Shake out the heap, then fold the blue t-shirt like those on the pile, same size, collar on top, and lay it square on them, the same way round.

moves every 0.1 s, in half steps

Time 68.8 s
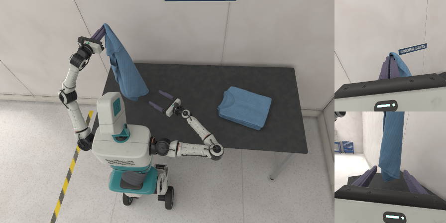C559 R442862492421506561561501579097e536859387 L392734525539504592592500461004e325795457

R482516509499502498496 L506502508500474500500
R482516509 L506502508500476500500
R481518511498500497496 L504500507500476500500
R482518512 L504502507500474500500
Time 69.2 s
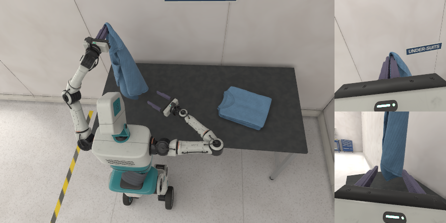C559 R438866494422508562562500579089e537855393 L393735527521504598598500479004e333791454

R483516511499502498500e503488529 L505502504502476499500
R490510507e501498519 L504500502502486499500
Re500502507
hold
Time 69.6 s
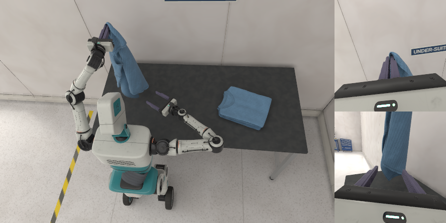C559 R436868496422509562562500578089e537854396 L394735527512504599599500488004e339790451

hold
hold
R500500500
L500500500
